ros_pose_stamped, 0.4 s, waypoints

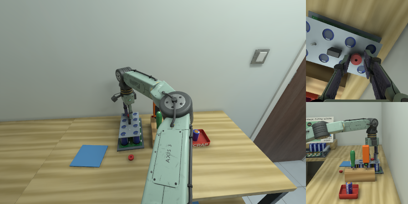R 859 -49 101, 0 0 -100, 98 20 0, 35. Base. Camera 243 -24 553, 82 -23 -52, -27 -96 0
pose: {position: {x: 0.8590, y: -0.0492, z: 0.1006}, orientation: {x: 0.631, y: 0.776, z: 0.000, w: 0.000}}
gripper: {position: 0.0348}
base: {forward: 0.0000, left: 0.0000, turn_left: 0.000}

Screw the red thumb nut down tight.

pose: {position: {x: 0.8588, y: -0.0492, z: 0.1002}, orientation: {x: 0.242, y: 0.970, z: 0.001, w: 0.000}}
base: {forward: -0.0002, left: 0.0001, turn_left: 0.000}
